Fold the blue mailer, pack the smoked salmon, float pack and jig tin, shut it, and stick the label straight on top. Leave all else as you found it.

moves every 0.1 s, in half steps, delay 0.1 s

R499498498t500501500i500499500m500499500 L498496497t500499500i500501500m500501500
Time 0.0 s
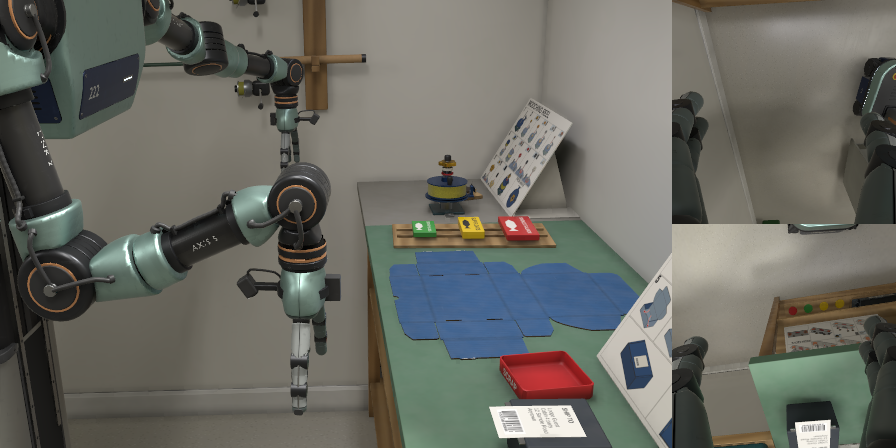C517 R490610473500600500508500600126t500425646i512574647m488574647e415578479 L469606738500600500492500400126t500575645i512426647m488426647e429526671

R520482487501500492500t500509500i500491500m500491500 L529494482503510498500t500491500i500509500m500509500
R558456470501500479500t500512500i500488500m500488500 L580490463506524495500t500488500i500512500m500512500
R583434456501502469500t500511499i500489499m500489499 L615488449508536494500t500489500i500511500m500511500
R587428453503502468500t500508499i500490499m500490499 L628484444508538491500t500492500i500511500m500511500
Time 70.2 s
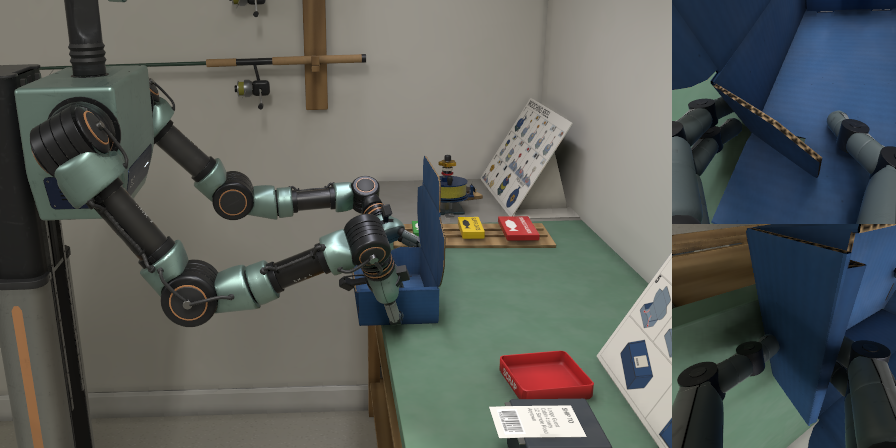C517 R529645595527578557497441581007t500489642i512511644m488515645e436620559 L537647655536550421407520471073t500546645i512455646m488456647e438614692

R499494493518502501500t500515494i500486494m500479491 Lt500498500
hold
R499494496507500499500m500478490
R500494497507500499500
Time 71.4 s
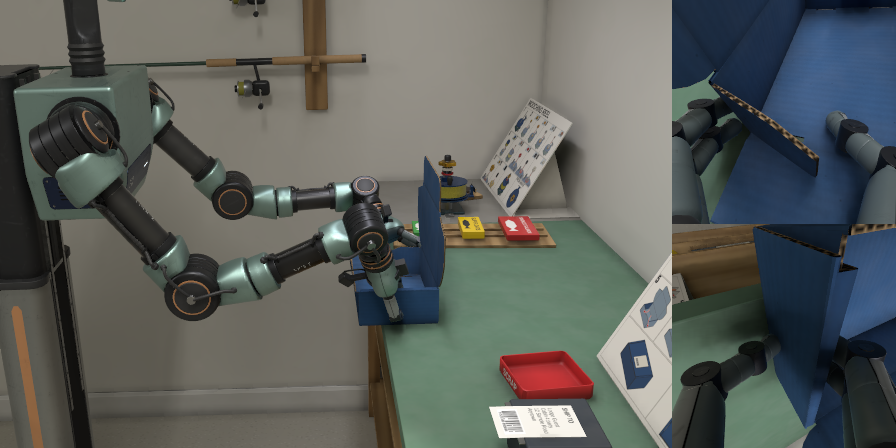C517 R529646596528588539497461592005t500489643i512510644m488512644e437619569 L537647655536550421407521471073t500545645i512454646m488456647e438614692

R498508507469500499500
R498510507470500500500
Rt500517492m500483492
hold
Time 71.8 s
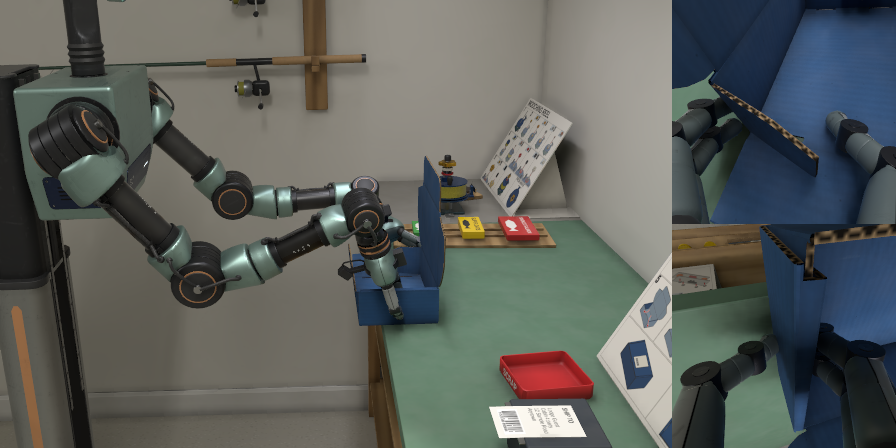C517 R529646596529593521496479598004t500488643i512509643m488510643e437617577 L537647655536550421407521471073t500545645i512454646m488456647e438613692

R498510501498500501500i500488495m500484493
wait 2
Rt500514494i500491497m500488495
Rt500505498i500497499m500496499
Rt500499500i500501500m500501500
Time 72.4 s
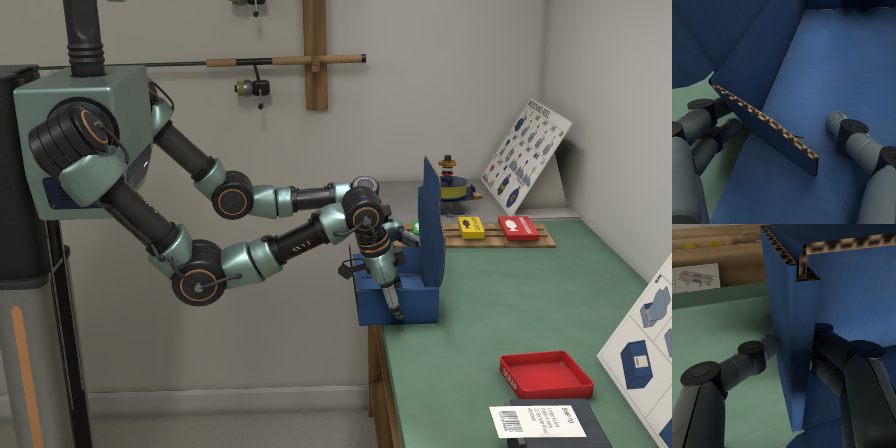C517 R529646596529593521496479598005t500488644i512509643m488510643e437617578 L537647655536550421407521471073t500545645i512454646m488456647e438613692

Rt500498500i500502500m500502500
Rt500497500i500503500m500503500
Rt500497500
Ri500502500 Lt500500501
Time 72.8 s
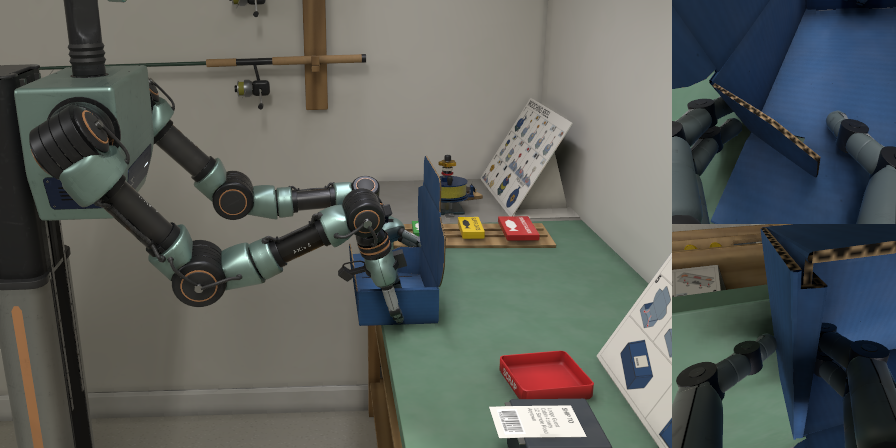C517 R529647596528594521497479598012t500484644i512512644m488514644e437617578 L537647655535550421407520471073t500545645i512455646m488456647e438614692

Rt500498500i500502500
Rt500497501i500504502m500503502 Lt500499500
R498496501503500500500t500496501i500505502m500505502
R500494503506500501500i500505502m500505502
R500494503508500501500t500498501i500504501
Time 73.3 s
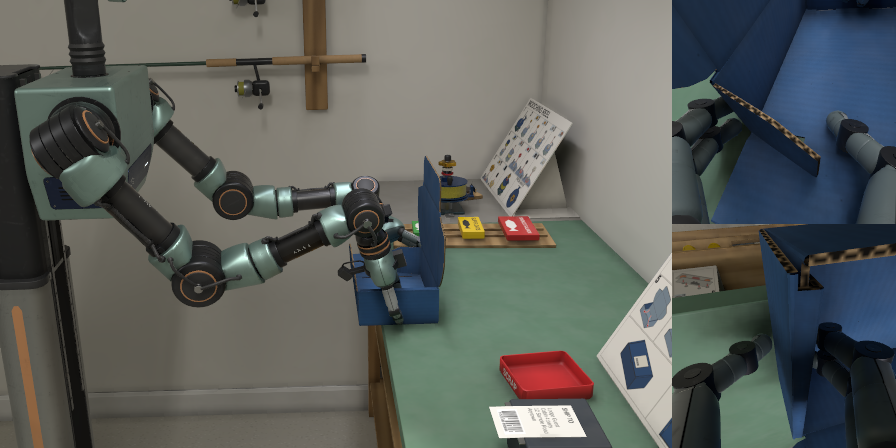C517 R528646597528593523497477597020t500480645i512517645m488518646e437617577 L537647655536550421407520471073t500545645i512455646m488456647e438614692

R500494503508500501500t500498501i500503501m500502501
R500494503507500499500
R500494503507500499500
Rm500501500
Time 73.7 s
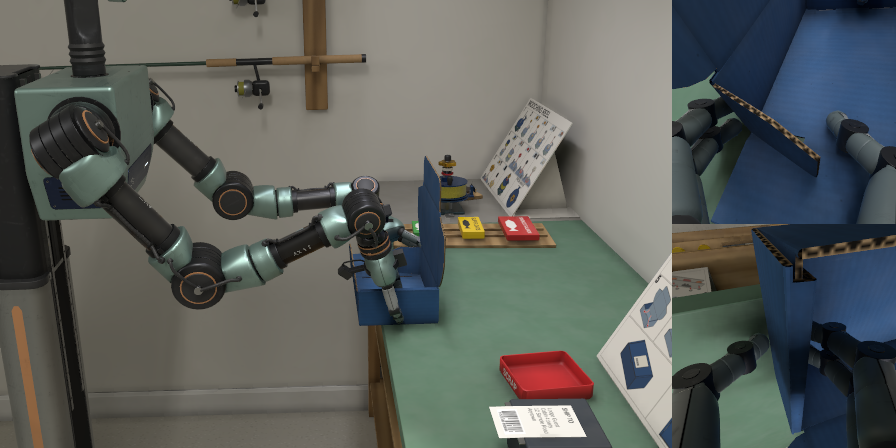C517 R528645597528592528497472596024t500479645i512520646m488520646e437618575 L537647655536550421407520471073t500545645i512455646m488456647e438614692

R500498500
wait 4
R499498498
hold
R499498498
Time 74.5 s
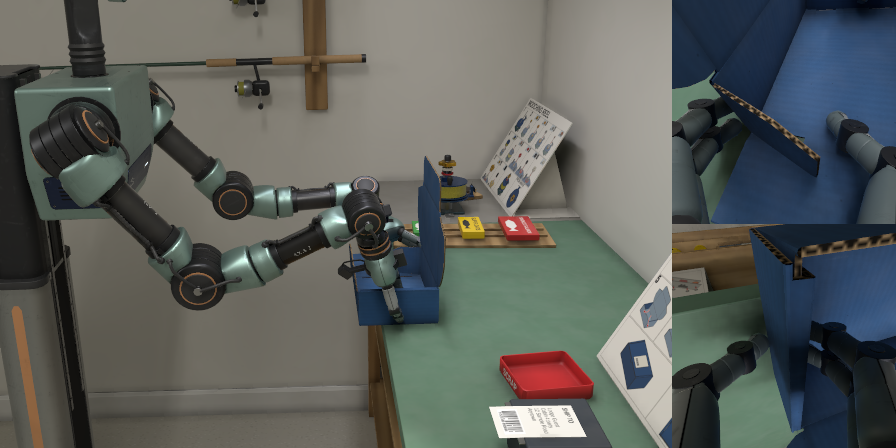C517 R528645597528592528497471596025t500478645i512520646m488520646e437618575 L537647655536550421407520471073t500545645i512455646m488456647e438614692

hold
hold
R500496500503500500500t500496500i500505500m500504500
R500492497506500501500t500491500i500509500m500509500
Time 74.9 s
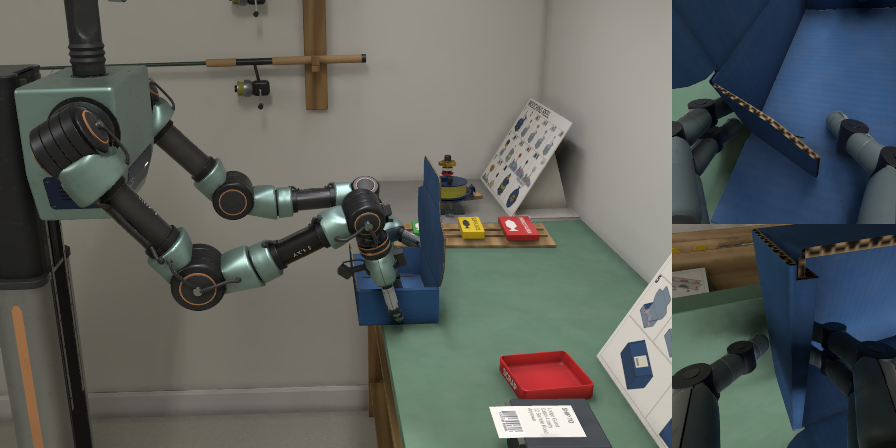C517 R528645597528592529497471596026t500478645i512521646m488521646e437618574 L537647655536550421407520471073t500545645i512455646m488456647e438614692

R502490496506502501500
R502488496504500499500
R503472498
R503454500502500499500i500501500
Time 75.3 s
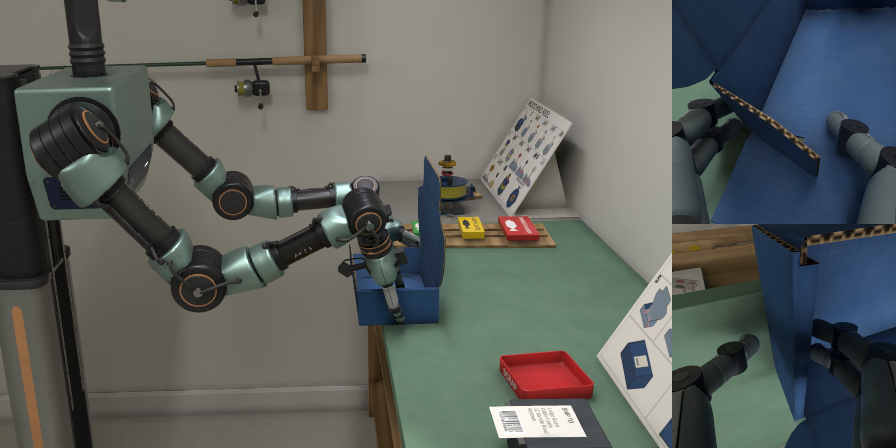C517 R529641596528590532497468595042t500470645i512529646m488529646e438617572 L537647655536550421407520471073t500545645i512455646m488456647e438614692

R504446502
R506448501498500504500
R512458493487496515500
R517470487478492527500
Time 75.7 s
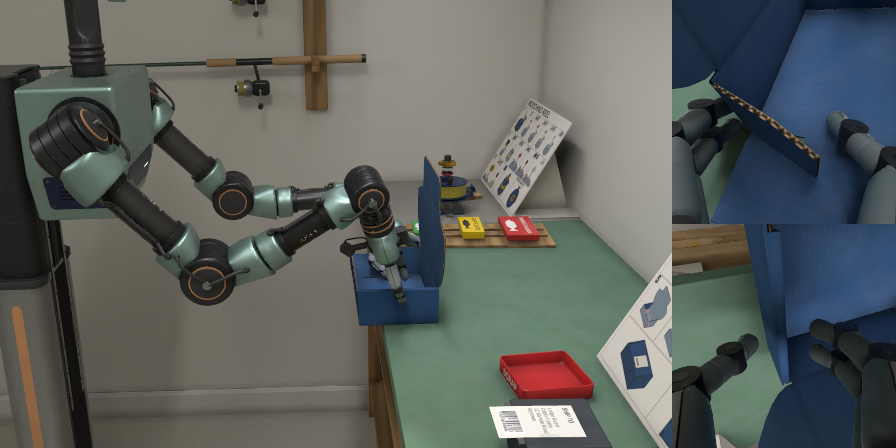C517 R530631595524593529497471596042t500470645i512529646m488529646e445612573 L537647655536550421407521471073t500545645i512455646m488456647e438614692

R514488476480492523500
R507504467
R499516473497500502500
R499522486 Lt500499500
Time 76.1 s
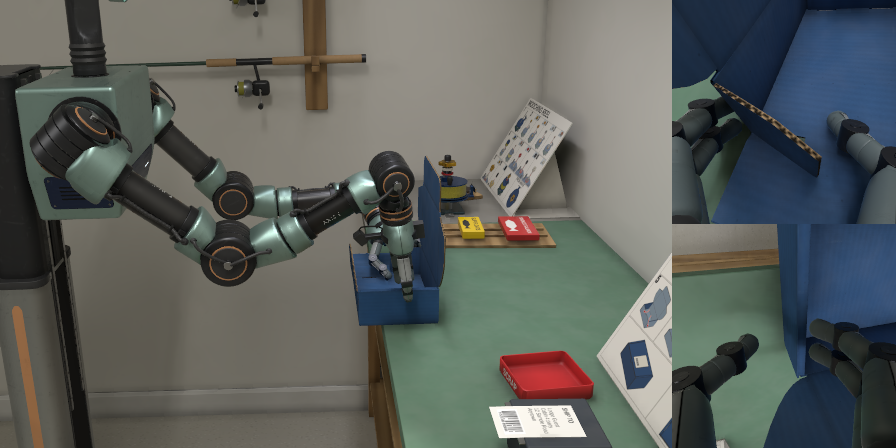C517 R532631589513597521497479598042t500470645i512529646m488529646e451606571 L537647655536550421407520471073t500545645i512455646m488456647e438614692

R499526498
R500526500
R500526500i500499501
Lt500499501
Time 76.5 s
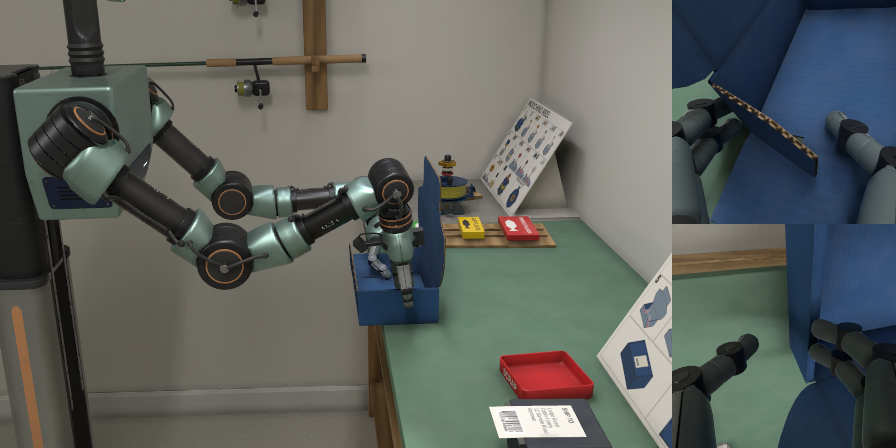C517 R532633589514596522497478597043t500470645i512531645m488530646e451607570 L537647655536550421407521471072t500544645i512454646m488456647e438614692

hold
R500516500i500498502
R500484500i500498503
R500454503
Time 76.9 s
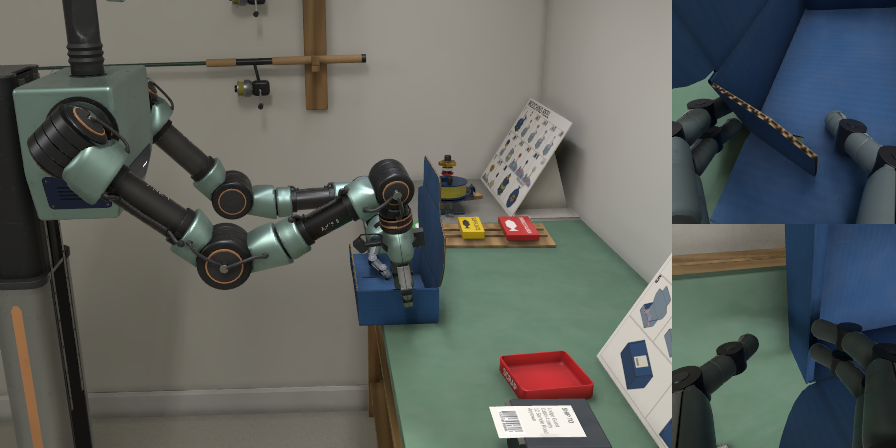C517 R532632589513597522497478597043t500470645i512530647m488530646e451606570 L537647655535550421407520471072t500544646i512454647m488456647e438613692

R501454504
R498478501i500500499 Lt500500499
hold
Lt500499500
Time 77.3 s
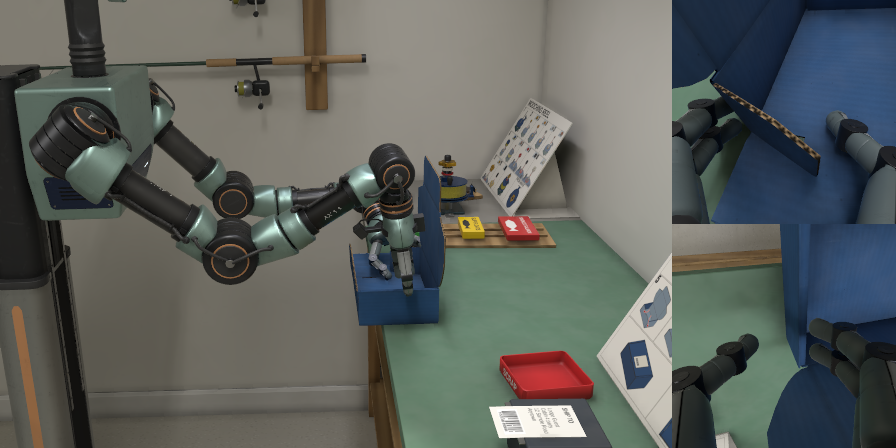C517 R532626589513597521497479598042t500470645i512529647m488530646e453604571 L537647655535550421407520471073t500545645i512455646m488456647e438614692

R500500503501504502500 L498510504
R499498518509522508500 L500500503t500501501i500499500m500499500
R499496534515542513500 L503488498t500505500i500496500m500495500
R496496541519554515500 L504478495502500499500t500507500i500494500m500493500
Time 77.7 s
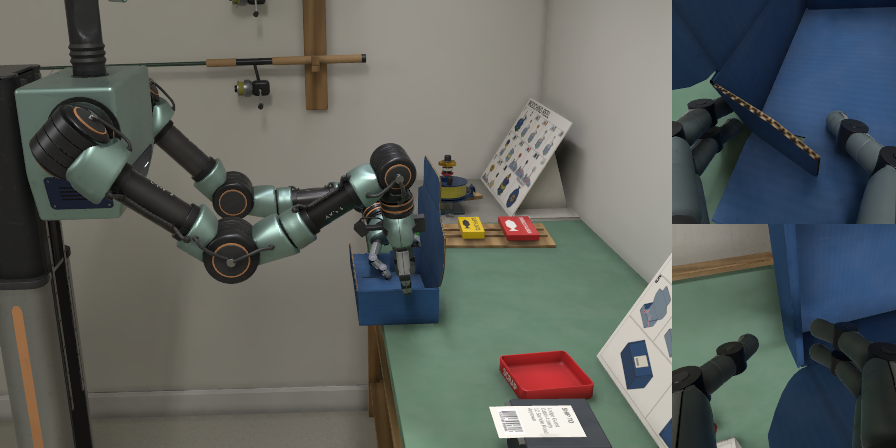C517 R532626593512596525513474596043t500470645i512529647m488530646e453604572 L538647655536551422407521471076t500546645i512454647m488454647e438614692

R493496541521556517500 L504470492t500506500
R492494539521556517500 L499478493
R494494538521556517500 L497486500
R495496542522556518500 L491488525
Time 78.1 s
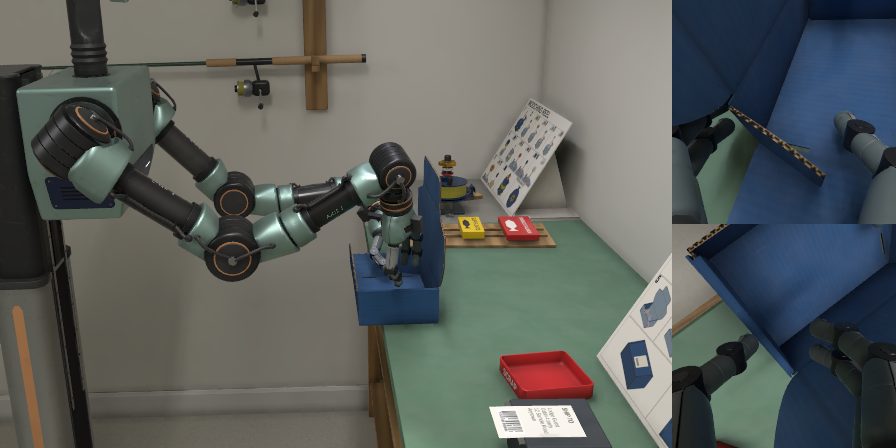C517 R532626601512593534553465577043t500470645i512529647m488530646e452604575 L538643654536551422407521471086t500552645i512449647m488449647e438614691

R496496541522556518500 L486480551
R495498539520556520500 L482474562502502496500
R495504536519554521500 L478470557505508494500
R498520527518552524500 L471458545514520482500
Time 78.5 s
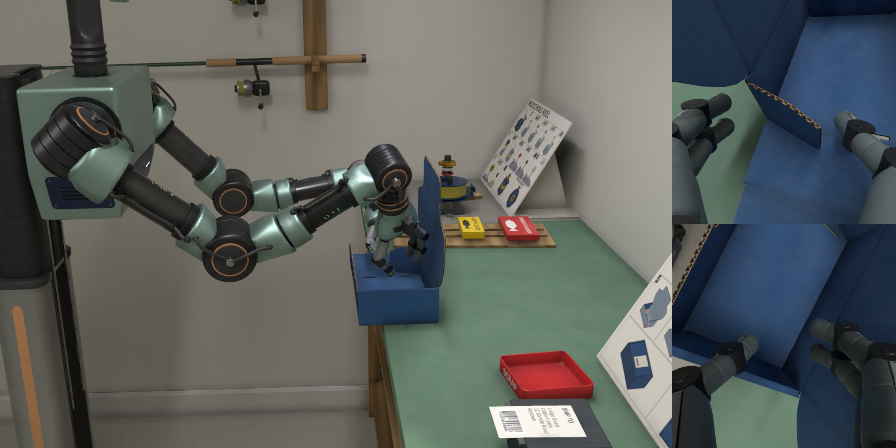C517 R531626610514590542583466544043t500470645i512529647m488530646e450606578 L535638666535552422407524474086t500552645i512449647m488449647e436613699

R502534516521552527500 L469446534524530469500
R502542509522550531500 L464442525527536464500
R502544509520546530500 L462444519527538464500
R501550507517538525500 L451452502526540462500
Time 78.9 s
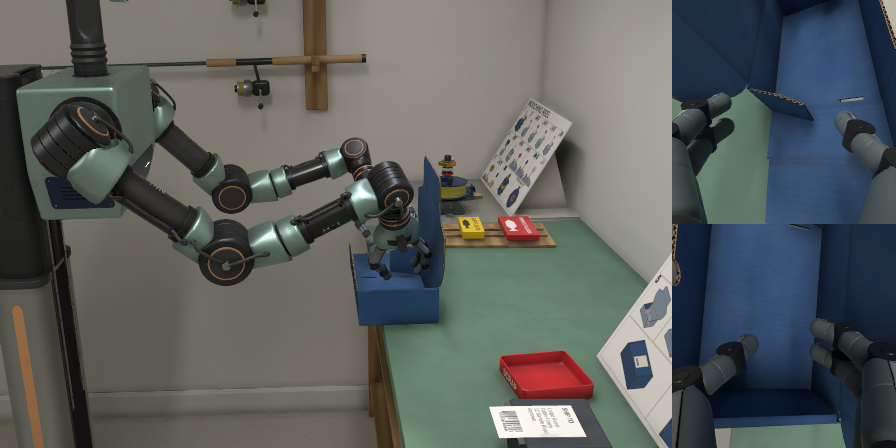C517 R532634614512586550598482507043t500470645i512529647m488530646e449607576 L528627672530558424413548502086t500552645i512449646m488449647e434613705

R499554506511528517500 L441464480523540462500
R498556501506514508500 L434472467522540460500
R498556497 L435472465521542461500
R496546488 L436472466521542461500
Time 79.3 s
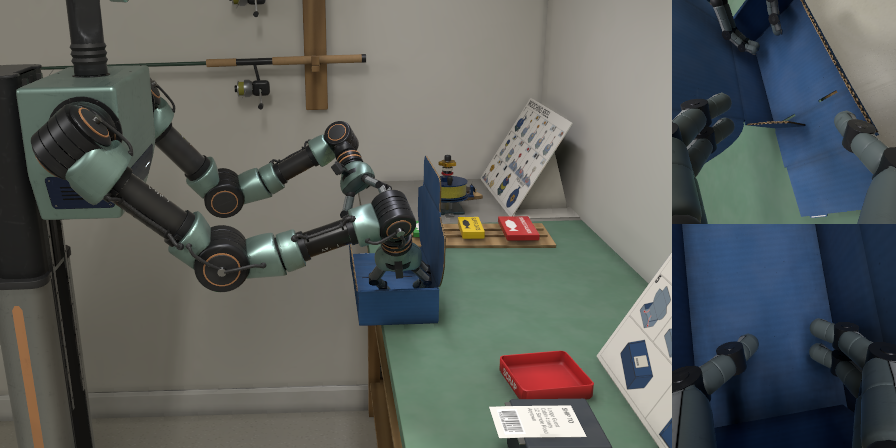C517 R532646615512584553599491493043t500470645i512529647m488530646e447610575 L515621667526563426435568535086t500552645i512449646m488449647e428617705

R495532484 L440478465521540461500
R495520486 L454516470519536463500
R496520488 L476556476514532466500
L503566485510526474500
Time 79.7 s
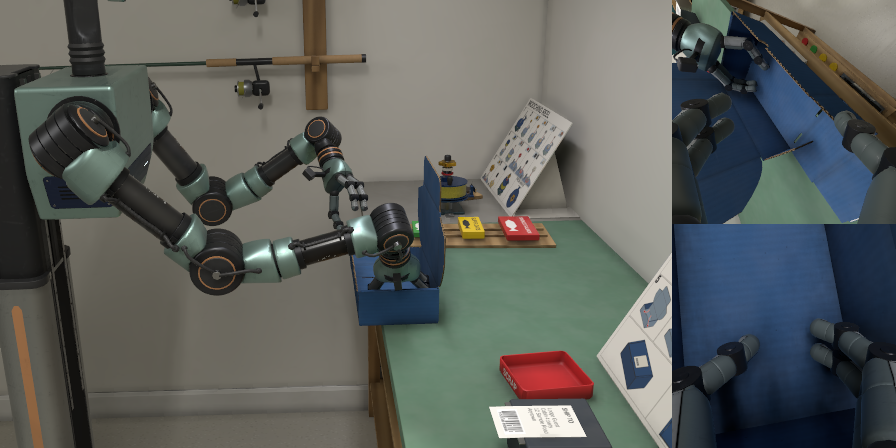C517 R532648614512583554599490493042t500471645i512529647m488530646e446610573 L505624662525566429468575558086t500552645i512449646m488449647e421622702

Rt500498501 L529548492509518483500
Rt500498501 L558522493505510491500
Rt500498501m500499501 L575506485
L574500465
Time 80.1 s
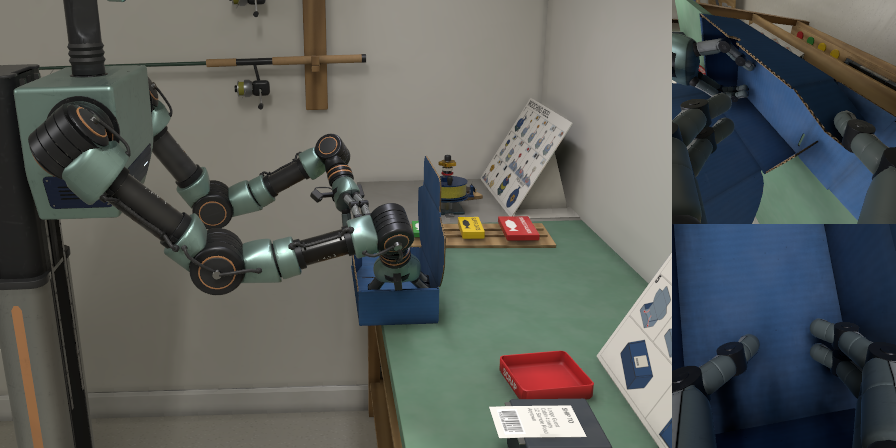C517 R532648614512583554599490493042t500470645i512529647m488530646e447610573 L516630660523566429479575563086t500552645i512449646m488449647e428620696

Rt500497501 L561502445
L536512429
Rt500498501 L513520419
L482518421
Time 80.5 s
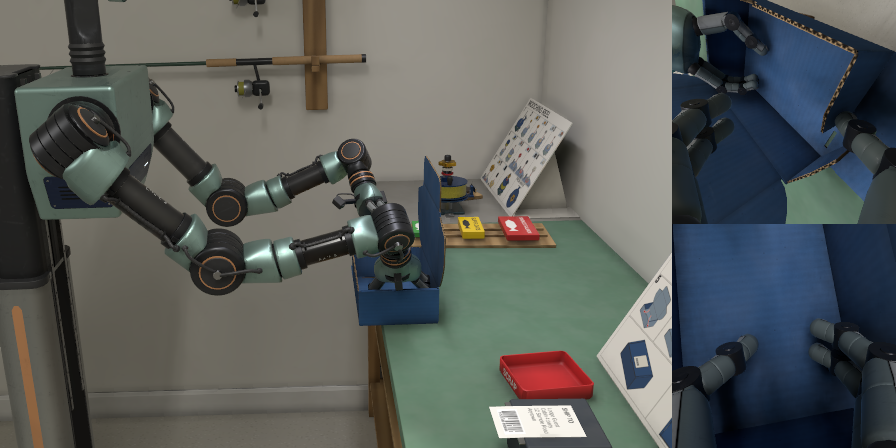C517 R532648614512583554599490493043t500469645i512529647m488529647e447610573 L524633647523566429479575563087t500553645i512449646m488449647e435617684

L462510428
L471504456
Rm500501501 L492500486
R495520491 L520500520
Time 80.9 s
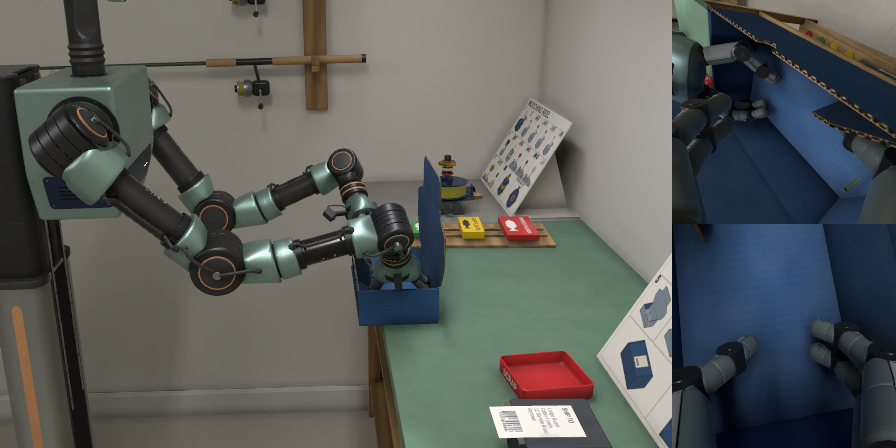C517 R532648613513583554599490493042t500470645i512529647m488529647e447610573 L519634638524566429479575563087t500553645i512449646m488449647e430620676

L537498547
Rt500497502 L532488564
L514480567
L490480566
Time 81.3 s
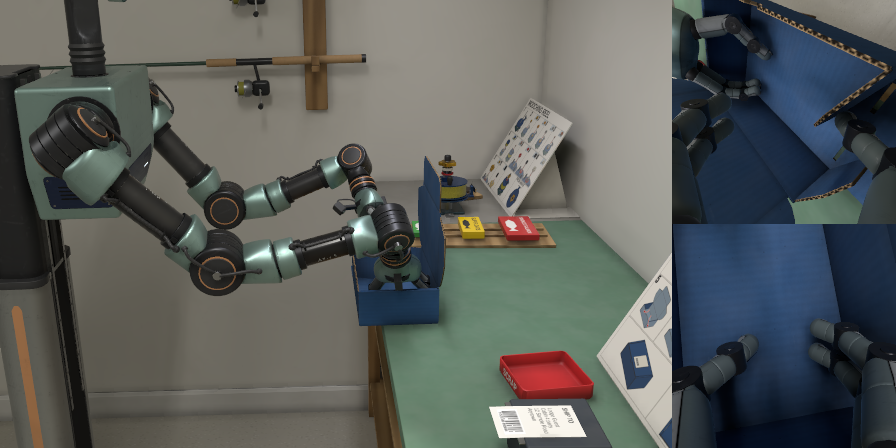C517 R532648613512583554599490493042t500470646i512529647m488529647e447610573 L525632649524566429479575563087t500553645i512449646m488449647e435617686

Rm500502500 L474484561
Rt500496501 L477492536
L491496512
hold
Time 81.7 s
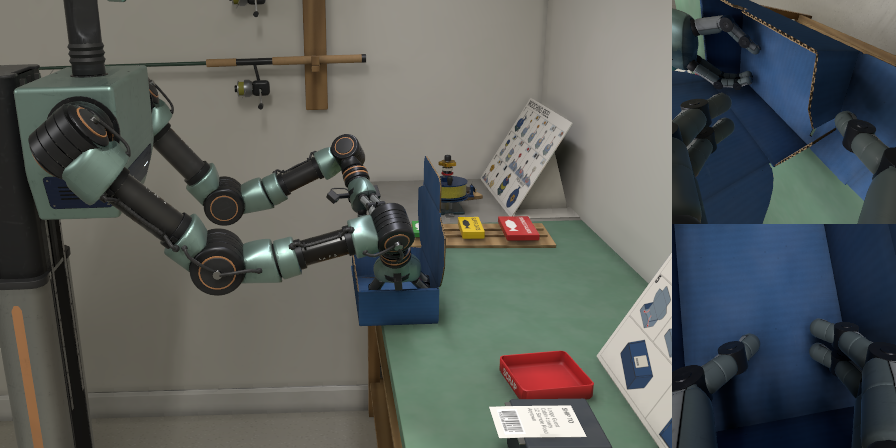C517 R532648613512583554599490493042t500471646i512529647m488530647e447610573 L521630658524566429479575563087t500553645i512449646m488449647e432618694

Rt500495501 L502500496
hold
L497496502t500492500i500504500m500504500
L479482529497498502500t500484500i500512500m500512500
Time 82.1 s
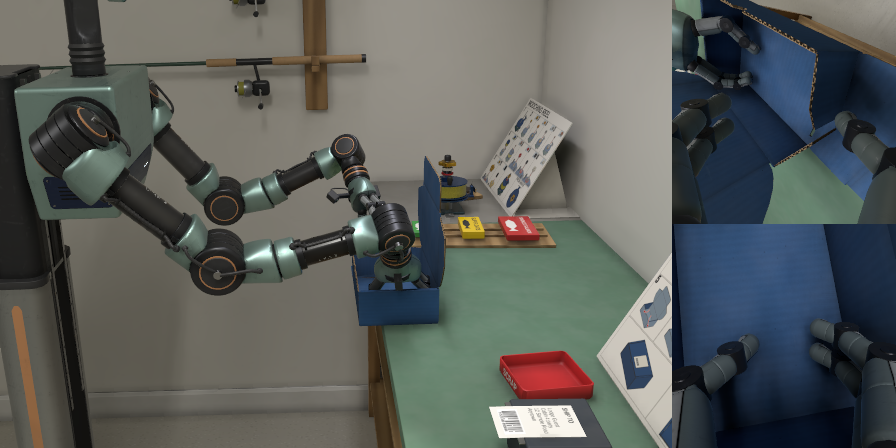C517 R532648613512583554599490493042t500470646i512529647m488529646e447610573 L520630658524566429479575563084t500551646i512449646m488450647e432617694

Rt500495501 L460470553491492505500t500487500i500512500m500512500
L460484549479476512500t500494500i500512500m500512500
L469506529467462520500t500498500i500512500m500512500
Rm500502501 L478520517461456525500t500496500i500505500m500505500
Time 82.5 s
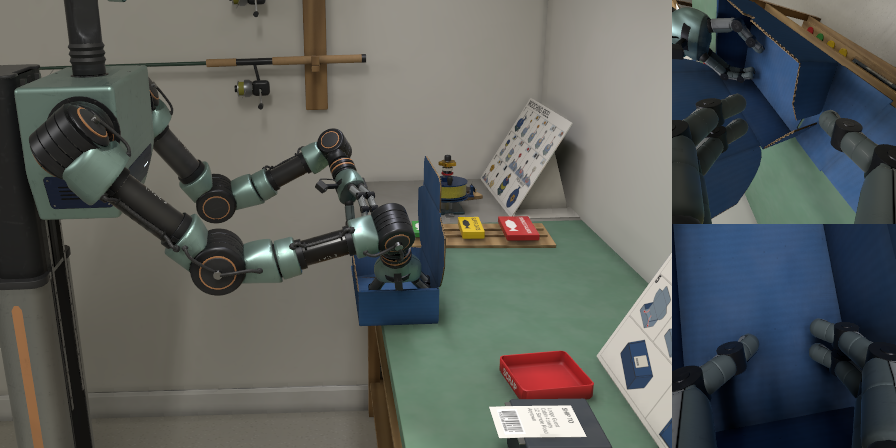C517 R532648613512583554599490493042t500470645i512529647m488529646e447610573 L513627667530558425464580548057t500539646i512464647m488464647e421620707

Rt500494501 L479522516458454525500i500505500m500505500
L479520516458454525500t500495500i500504500m500504500
L478520514458456525500t500495500
Rm500503501 L478520514458456525500
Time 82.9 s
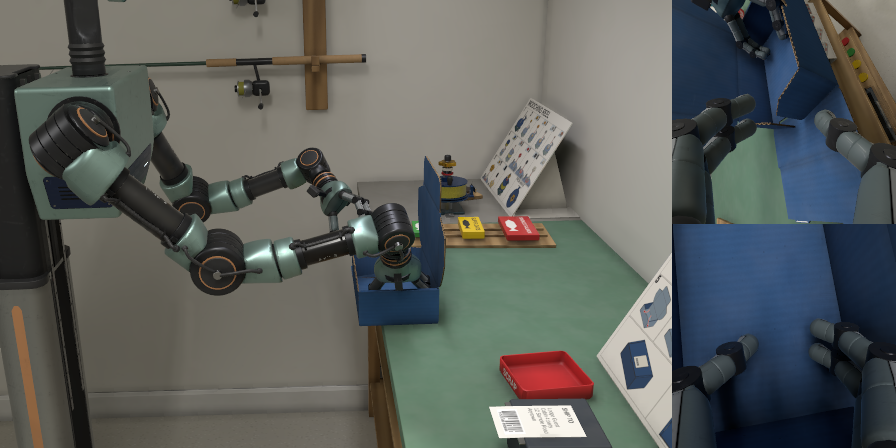C517 R532648613512583554599490493042t500470645i512529647m488529646e447610573 L509631671547542422440579507047t500533646i512470647m488470647e405623714

L478520514458454525500t500491498i500507499m500507499
L478518514458454525500t500499500i500501500m500501500
L478518514461454525500i500499500m500499500
Rt500494501 L477520513461454525500
